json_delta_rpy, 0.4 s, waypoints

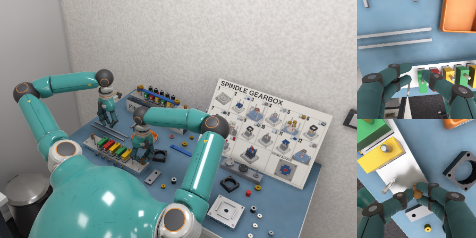R 366 112 55, 0 0 -100, 90 -43 0, 2, tips 0 -11 143, 12 7 146, -12 7 145. L 408 332 117, 0 0 -100, -14 -99 0, 16, tips 0 17 145, 12 -16 147, -12 -16 147. Base. Camera -378 -455 1014, 69 38 -62, 53 -85 7

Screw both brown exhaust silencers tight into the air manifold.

{"right": {"position": {"x": 1.0, "y": 0.9, "z": 0.9}, "rotation": {"roll": 0.2, "pitch": 0.1, "yaw": -0.1}, "grip": 0.00, "thumb": {"thumb_x": 0.0, "thumb_y": 20.6, "thumb_z": -10.8}, "index": {"index_x": 0.0, "index_y": -16.6, "index_z": -8.8}, "middle": {"middle_x": 0.0, "middle_y": -14.7, "middle_z": -7.0}}, "left": {"position": {"x": 3.5, "y": -3.8, "z": -1.0}, "rotation": {"roll": -0.1, "pitch": -0.2, "yaw": 0.0}, "grip": 0.15, "thumb": {"thumb_x": 0.0, "thumb_y": 4.0, "thumb_z": 1.6}, "index": {"index_x": 0.0, "index_y": -4.1, "index_z": 1.0}, "middle": {"middle_x": 0.0, "middle_y": -4.7, "middle_z": 1.1}}}
